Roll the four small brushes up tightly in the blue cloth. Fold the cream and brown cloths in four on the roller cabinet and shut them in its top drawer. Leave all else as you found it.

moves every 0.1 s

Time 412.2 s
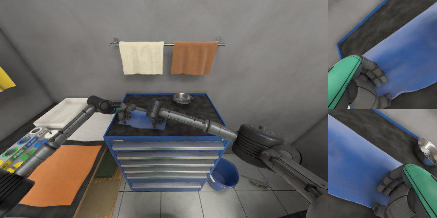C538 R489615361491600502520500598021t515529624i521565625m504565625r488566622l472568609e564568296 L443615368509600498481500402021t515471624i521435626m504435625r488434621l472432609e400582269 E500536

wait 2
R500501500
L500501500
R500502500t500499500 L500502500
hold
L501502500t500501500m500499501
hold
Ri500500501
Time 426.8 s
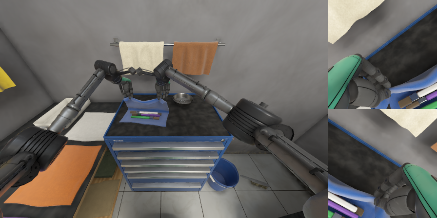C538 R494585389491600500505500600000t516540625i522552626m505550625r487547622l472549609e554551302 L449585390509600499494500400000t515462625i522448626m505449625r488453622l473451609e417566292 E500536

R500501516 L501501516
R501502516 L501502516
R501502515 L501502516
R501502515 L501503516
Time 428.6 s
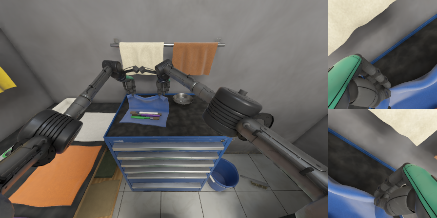C538 R494587401491600501505500600000t516540625i522552626m505550625r487547622l472549609e538543301 L450587403509600499494500400000t515462625i522448626m505449625r488453622l473451609e428558298 E500536

hold
R500499499
R500499498 L500500498 B501500500
R501500496 L500500496 B503500500
R501501495 L500500495 B505500500
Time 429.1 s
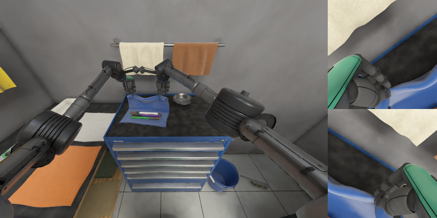C538 R494587400491600501506500600000t516540625i522552626m505550625r487547622l472549609e540543301 L450587402509600500494500400000t515462625i522448626m505449625r488453622l473451609e427558298 E500536

R501501494499500500500 L500500494 B507500500
R500501492 L499500493 B508500500
R500500490 L499500491 B510500500
R500500489 L500500489 B511500500
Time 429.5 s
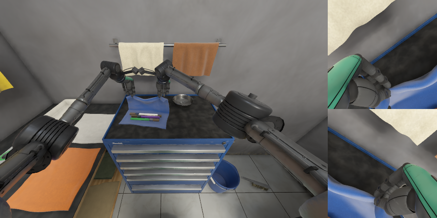C538 R494587396491600500505500600000t516540625i522552626m505550625r487547622l472549609e546546301 L450587399509600500494500400000t515462625i522448626m505449625r488453622l473451609e424561296 E500536

R500499487 L500499487 B512500500
R500500486 L500500486 B513500500
R500500485 L500500485 B515500500
R500500484 L501500484 B516500500
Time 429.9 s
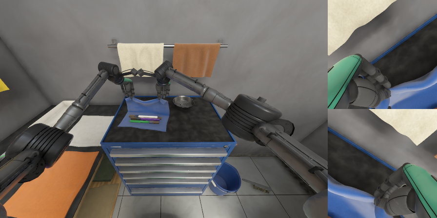C538 R494587391491600501506500600000t516540625i522552626m505550625r487547622l472549609e553548302 L450587393508600500494500400000t515462625i522448626m505449625r488453622l473451609e420566293 E500536

R500501484 L500501484 B516500500
R500501483 L500500484 B517500500
R500500482 L499500482 B517500500
R501499482 L500499482 B518500500
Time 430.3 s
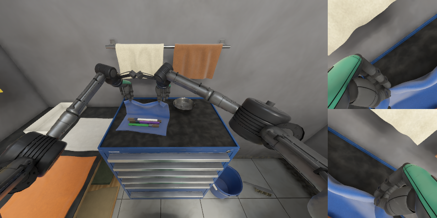C538 R494587384491600501506500600000t516540625i522552626m505550625r487547622l472549609e559551301 L450587386508600500494500400000t515462625i522448626m505449625r488453622l473451609e415570288 E500536

R501500482 L500500482 B518500500
R500500482 L501499482 B518500500
R500500482e513501499 L500500483499500500500e487505491 B517500500
R500499482 L500500482 B518500500
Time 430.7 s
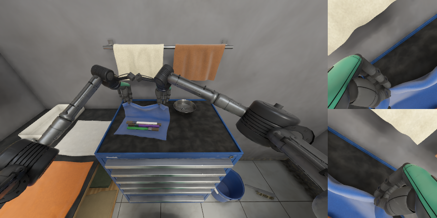C538 R494587376491600501506500600000t516540625i522552626m505550625r487547622l472549609e565552300 L450587379508600500495500400000t515462625i522448626m505449625r488453622l473451609e411572284 E500536

R500499482 L499500482 B517500500
R500500484 L500499484 B516500501
R500500485 L500500485 B515500501
R500499485 L500499485 B515500500
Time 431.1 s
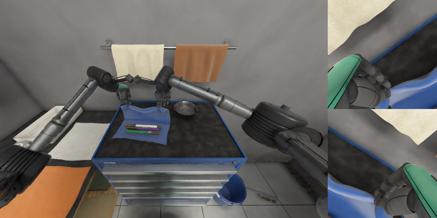C538 R494587370492600501506500600000t516540625i522552626m505550625r487547622l472549609e568553299 L450587372508600499495500400000t515462625i522448626m505449625r488453622l473451609e407574281 E500536

R500499487 L500499486 B513500500
R501500488 L500500488 B512500500
R500500489 L500500489 B511500500
R500499490 L500499490 B510500500
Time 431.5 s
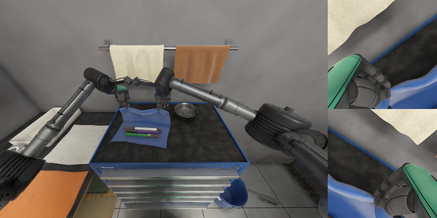C538 R494587366492600500506500600000t516540625i522552626m505550625r487547622l472549609e571554299 L450587368508600499495500400000t515462625i522448626m505449625r488453622l473451609e404575278 E500536

R500500492 L500499492 B508500500
R500500493 L500500494 B506500500
R500500495 L500499495 B504500500
R500499497 B502500500
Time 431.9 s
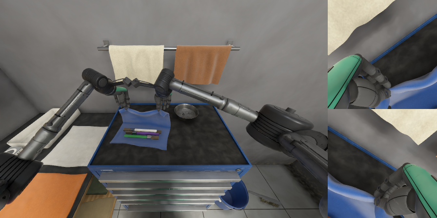C538 R494587363492600500506500600000t516540625i522552626m505550625r487547622l472549609e572554299 L450587366508600499494500400000t515462625i522448626m505449625r488453622l473451609e403576277 E500536

R500499498 L500499498
hold
hold
hold
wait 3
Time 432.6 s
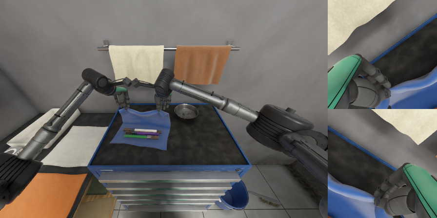C538 R494587363492600500505500600000t516540625i522552626m505550625r487547622l472549609e572554299 L450587365508600499494500400000t515462625i522448626m505449625r488453622l473451609e403576277 E500536

R500503505 L500503505
R501507511 L501507511
R501510514 L501510514
R501509515 L502509515
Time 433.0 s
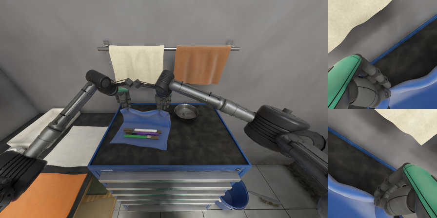C538 R495590367492600500505500600000t516540625i522552626m505550625r487547622l472549609e571555299 L450590370509600499494499400000t515462625i522448626m505449625r488453622l473451609e405576279 E500536

R501509514 L501509514
R502509514 L501509513
R502509513 L501509513
R501509513 L501509513
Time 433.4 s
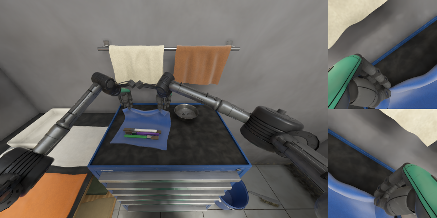C538 R495593373492600500505500600000t516540625i522552626m505550625r487547622l472549609e568556300 L450593375508600499494499400000t515462625i522448626m505449625r488453622l473451609e408576281 E500536

R500509513 L501509513
R501509513 L501509512
R501509511 L500509511501500500500
R500509508 L501510508
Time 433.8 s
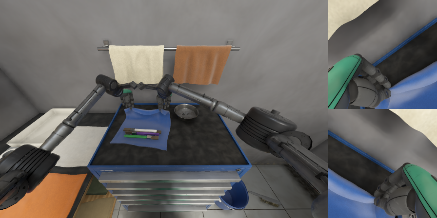C538 R496597378492600500505501600000t516540625i522552626m505550625r487547622l472549609e565557300 L451597380509600499494500400000t515462625i522448626m505449625r488453622l473451609e411576283 E500536

R500509507 L501510507
R501509507 L501509506
R501510507 L500509507
R500510507 L501509507
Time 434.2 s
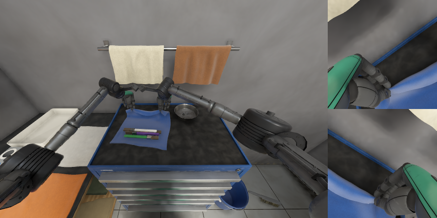C538 R496601381492600500505500600000t516540625i522552626m505550625r487547622l472549609e563558300 L451601383509600499494500400000t515462625i522448626m505449625r488453622l473451609e413576284 E500536

R500509507 L500510507
R500509506 L500509507
R501510506 L500509506
R500510506 L501509506
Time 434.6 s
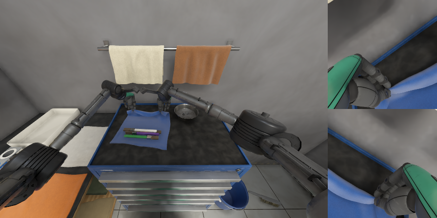C538 R496605384492600500506500600000t516540625i522552626m505550625r487547622l472549609e561559300 L451605386509600499494500400000t515462625i522448626m505449625r488453622l473451609e415576285 E500536

R501510507 L501510506
R500509507 L500510507
R500509507 L500510507
R500508506 L501509506
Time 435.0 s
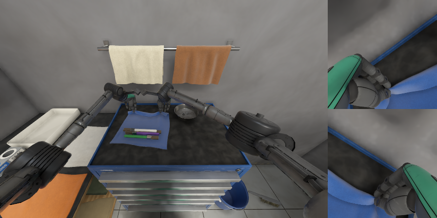C538 R496609386492600500506501600000t516540625i522552626m505550625r487547622l472549609e558560300 L451610389509600499494500400000t515462625i522448626m505449625r488453622l473451609e417576286 E500536

R501506504 L501506504
R501502501501500500500
hold
hold
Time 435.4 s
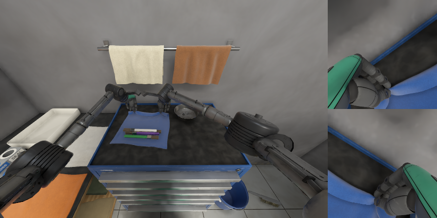C538 R496610387492600501505500600000t516540625i522552626m505550625r487547622l472549609e558560299 L451611389509600500494500400000t515462625i522448626m505449625r488453622l473451609e418577286 E500536

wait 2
Rt501521491i498488495m500497498r500502500l500501500 Lt502478491i498511495m500504498r500498500l499499500
Rt500508496i499498498m500504499r500507500l499506500 Lt501490495i498501498m499497499r500493500l500495500
Rt499494499i499511501m500511500r499516500l499518501 Lt500505498i499489500m499489500r499481502l498486501
Rt499488500i499513500m500514501r500513500l500515500 Lt500510500m500489500r500487500l499484501
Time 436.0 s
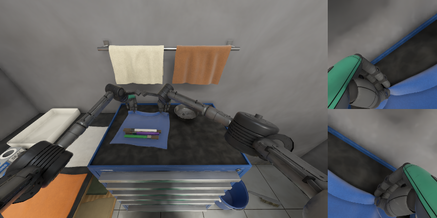C538 R496611387492600501506500600000t516540624i522555626m504554624r487554622l471556610e558560299 L451611389509600500494500400001t515461623i521445626m504445624r487445622l472445610e418577286 E500536

Rt499486500i499513499m500513501r501507499l501509500 Lt500513501i500488500m500488501l500490500
Rt500491501i500506499m500506501r501506500l502505499 Lt500508501i500494500m500494501r501496499l501495499
Rt500497500i500501499 Lt500503500l501497499
Ri500499500 Lr500497500
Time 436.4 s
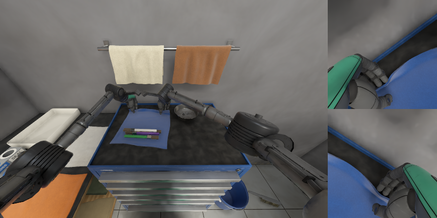C538 R496611387492600501506500600024t515527624i521566625m504566626r488564622l473567609e558560299 L451611389509600500494500400023t515472624i521434626m504434626r488435622l472434609e418577286 E500536

Rt500501500 Lm500501500
Li500501500
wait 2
R500497502 L500497502
R499495504 L500495503
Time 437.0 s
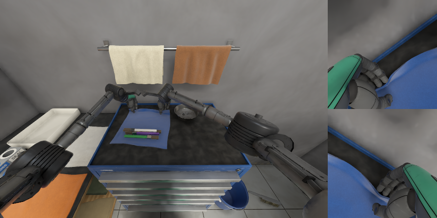C538 R496610387492600501506500600022t515528624i521566625m504566626r488566622l473568609e557560299 L451610390509600500494500400022t515472624i521435626m504435626r488434622l472432609e418576287 E500536

R499494505 L500494505
R499494505 L500494505
R500494505 L500494505
R500493504 L501493504
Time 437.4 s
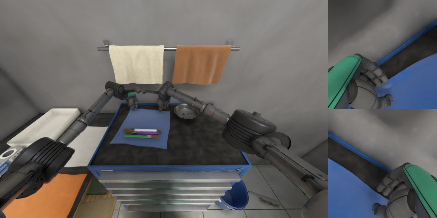C538 R496608389492600501505500600022t515528624i521566625m504566626r488566622l473568609e555559300 L451608391509600499494500400022t515472624i521435626m504435626r488434622l472432609e419575288 E500536

R501493504 L500493504
R500492504 L500492504
R500491504 L500491503
R500490503e498491503 L500490503
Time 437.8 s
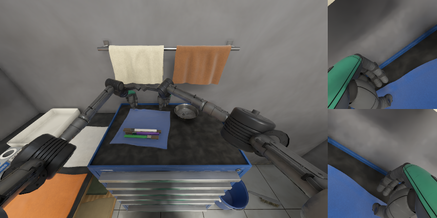C538 R496605391491600501506500600022t515528624i521566625m504566626r488566622l473568609e554557300 L451605393509600499494500400022t515472624i521435626m504435626r488434622l472432609e420573290 E500536

R500490503 L500490503
R501490503 L500490503
hold
R500497500
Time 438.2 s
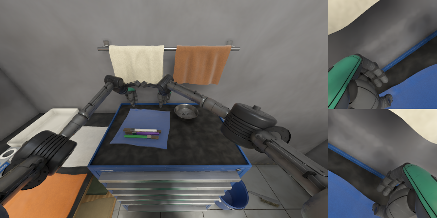C538 R496601392491600501505500600022t515528624i521566625m504566626r488566622l473568609e554554301 L451602394509600500494500400022t515472624i521435626m504435626r488434622l472432609e421571291 E500536

hold
hold
hold
R496498489500500499500t500496500i500504500m500504500r500504500l500504500 L491495491500499498500t500502500i500498500m500498500r500498500l500498500
R491496479500500498500 L483492482500499496500
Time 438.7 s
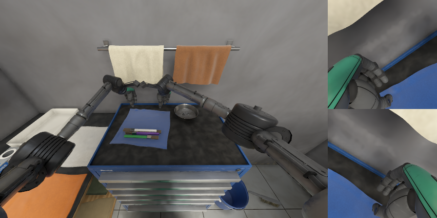C538 R495601389492600501506500600026t515526624i521567625m504567626r488568622l473570609e554554301 L449601392510599500495500400024t515473624i521434626m504434626r488433622l472432609e420571290 E500536

R487495472500500497500 L477490477500498494500t500501500r500498500
R486494472499500497500 L477490476500498494500
R487494472499500497500 L477490477499498494500
R488495473499500497500 L478491478499499494500
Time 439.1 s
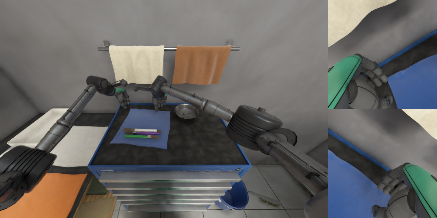C538 R490599379496600501506500600030t515524624i521569625m504569626r488570622l473572609e558556301 L441597383518598500498501400026t515474624i521433626m504433626r488432622l472431609e410575283 E500536

R488496474499500497500 L479492478499499494500
R487497475499500497500 L480492476499499494500
R486498476e498498501 L482493475499499495500e477502477
R486501478500500499500 L484495473499499496500
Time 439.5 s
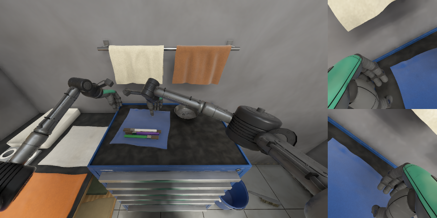C538 R485598369500600500506500600030t515524624i521569625m504570626r488570622l473572609e557556301 L433594373525597500499500400026t515474624i521433626m504433626r488432622l472431609e401577274 E500536

R486503480 L487498471499500497500
R486505481 L489499470500500497500
R485506482 L490500470500500497500
R485506482 L490500470
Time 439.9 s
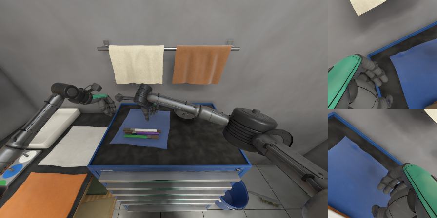C538 R479600361500600500506500600030t515524624i521569625m504570626r488570622l473572609e556557300 L429593361529596501500501400026t515474624i521433626m504433626r488432622l472431609e392578263 E500536

R485506481 L490500470499500498500
R486506481 L490500469499500498500
R486506482 L491500469499500497500
R486506482 L491500469
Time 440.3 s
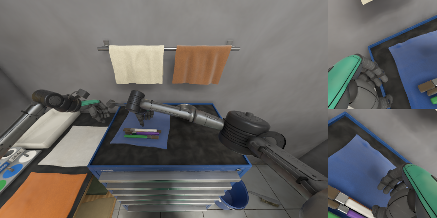C538 R473603354500600500506500600030t515524624i521569625m504570626r488570622l473572609e553559300 L426593349532595500500500400026t515474624i521433626m504433626r488432622l472431609e385577250 E500536

R485506482 L491500470500500497500
R486506483 L491500471
R491503489 L494500481
L498500493499501500500
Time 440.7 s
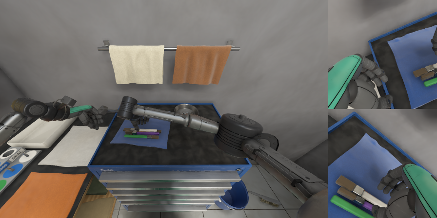C538 R468604349500600500506500600030t515524624i521569625m504570626r488570622l473572609e549561299 L423593340534594501500501400026t515474624i521433626m504433626r488432622l472431609e382576239 E500536

L500500500
hold
hold
hold
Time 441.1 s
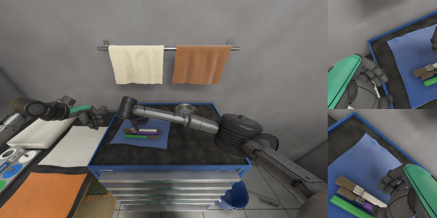C538 R468605348500600500506500600030t515524624i521569625m504570626r488570622l473572609e549561299 L423593340534594500499500400026t515474624i521433626m504433626r488432622l472431609e381575238 E500536

hold
hold
Rt500504500i500498500m500496500r500497500l500498500
R500502501t500506500i500496500m500494500r500495500l500495500
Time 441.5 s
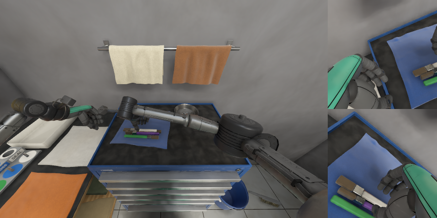C538 R468605348500600500506500600027t515526625i521569625m504568626r488568622l473571609e549561299 L423593340534594500499500400026t515474624i521433626m504433626r488432622l472431609e381575239 E500536

R500504502t500505500i500496500e500498500
R499506502t500501499i500501500m500499499l500496500
R499505502t500505499i500498500m500498499
R499506502t500501500m499500500
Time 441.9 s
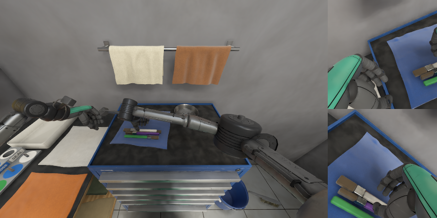C538 R468607349500600500506500600019t515531624i521566625m504564625r488565622l473566609e549561299 L423594340534594500499500400026t515474624i521433626m504433626r488432622l472431609e382576239 E500536

R499505503t500503500i500498500m500499500
R499506502t500498500i500499500m500501500l500501500
R499505502i500499500l499500500
R499505501l499500500
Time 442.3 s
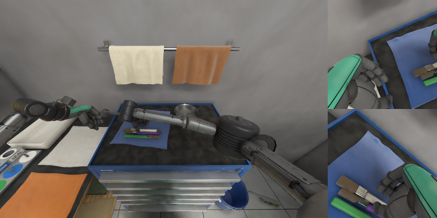C538 R468609350500600500506500600019t515530624i521564625m504564625r488565622l472567609e548562299 L423594340534594500499500400026t515474624i521433626m504433626r488432622l472431609e382576239 E500536

R499504500l500499500
R500505499l501500500
R500504499
R500503498
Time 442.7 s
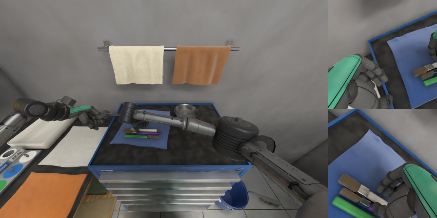C538 R468611350500600500506500600019t515530624i521564625m504564625r488565622l473566609e548563298 L423594340534594500499500400026t515474624i521433626m504433626r488432622l472431609e382576239 E500536

R500502498t500500501
R501503498
R501503498
R500504498
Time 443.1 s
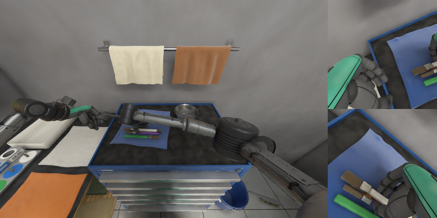C538 R468612349500600500506500600019t515530625i521564625m504564625r488565622l473566609e548564298 L423594340534594500499500400026t515474624i521433626m504433626r488432622l472431609e382576239 E500536

R500499500
hold
hold
Rt500501500
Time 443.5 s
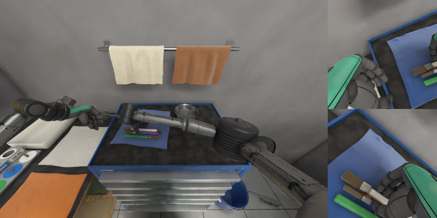C538 R468611349500600500506500600020t515529625i521564625m504564625r488565622l473566609e548564298 L423594340534594500499500400026t515474624i521433626m504433626r488432622l472431609e382576239 E500536

hold
hold
hold
hold
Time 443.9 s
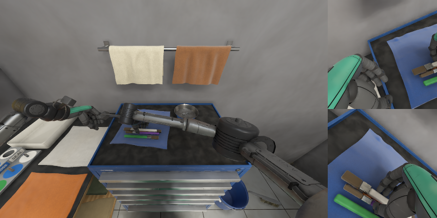C538 R468611349500600500506500600019t515530625i521564625m504564625r488565622l473566609e548564298 L423594340534594500499500400026t515474624i521433626m504433626r488432622l472431609e382576239 E500536

Rt501500499
hold
R500501499t501495499i500505500m500504500r500504500l500505500
R500501499500500501500t500492500i500506500m500506500r500506500l500507500
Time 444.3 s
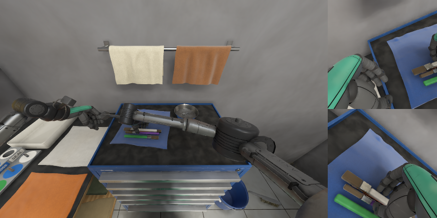C538 R468612349500600500506500600023t515528624i521566625m504566625r488567622l473569609e548564298 L423594340534594500499500400026t515474624i521433626m504433626r488432622l472431609e382576239 E500536

R500502499t500491500
R500502500i500503500
Rt500496500
R501502501
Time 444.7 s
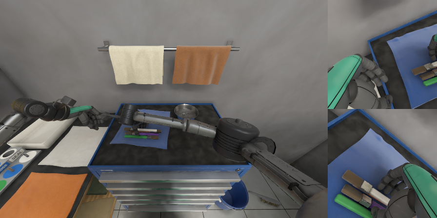C538 R467612349499600500506500600034t515521624i521570625m504570625r488571622l473573609e548564298 L423594340534594500499500400026t515474624i521433626m504433626r488432622l472431609e382576239 E500536

Rt500499501
hold
Rt500500501
R500502500t500501500
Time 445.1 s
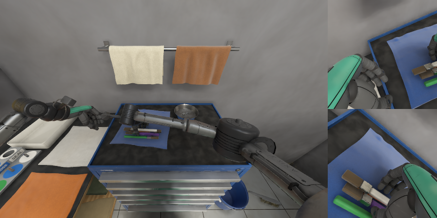C538 R468612349499600500506500600033t515522624i521570625m504570625r488571622l473573609e548564298 L423594340534594500499500400026t515474624i521433626m504433626r488432622l472431609e382576239 E500536

hold
Rt499500500
Rt499501500
hold
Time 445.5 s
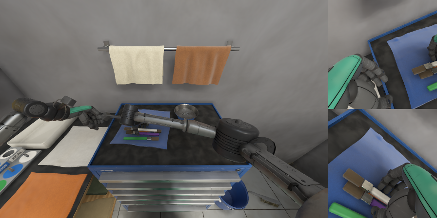C538 R468613349499600500506500600033t515522624i521570625m504570625r488571622l473573609e548564298 L423594340534594500499500400026t515474624i521433626m504433626r488432622l472431609e382576239 E500536

Rt500501500
Rt500502500i500498500m500498500r500497500l500498500
Rt500505500i500495500m500495500r500494500l500495500
R500499501
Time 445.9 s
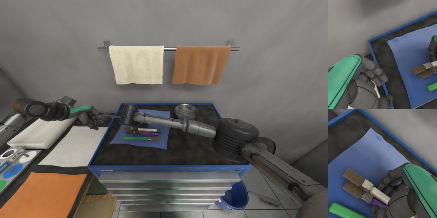C538 R468613349499600500506500600027t515525624i521567625m504567625r488567622l473570609e548564298 L423594340534594500499500400026t515474624i521433626m504433626r488432622l472431609e382576239 E500536

R500499502500500499500t500505500i500495500m500495500r500494500l500495500
R499500502t501500500i500495500m500495500r500494500l500495500
Rt500499500i500495500m500495500r500494500l500495500
Ri500499500m500495500r500494500l500495500
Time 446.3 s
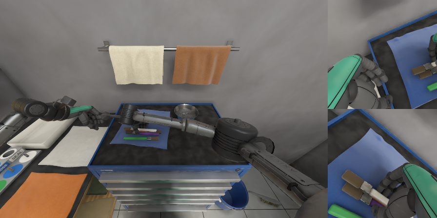C538 R467613350500600500506500600022t515525625i521562626m504562625r488560622l473564609e547564298 L423594340534594500499500400026t515474624i521433626m504433626r488432622l472431609e382576239 E500536

Ri500501500m500495500r500494499l500495500
Rt500505499i500498499m500500499r500497499l500495500
Rt501510498i500495499m500500499r500498499
hold
